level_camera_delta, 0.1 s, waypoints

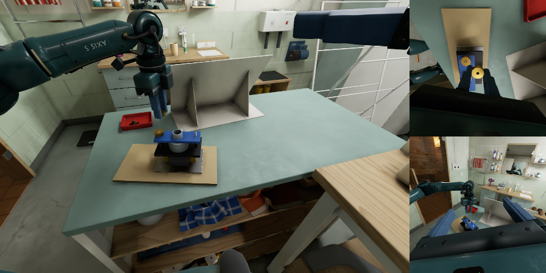R 137 -1 229, -68 7 73, 67 -32 66, 110. L -129 254 437, 0 100 1, 27 -1 96, 25. Base. Camera 436, 0 62 78, 100 0 0

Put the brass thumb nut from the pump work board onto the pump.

R500500500 L535500489500482499475 B500500500
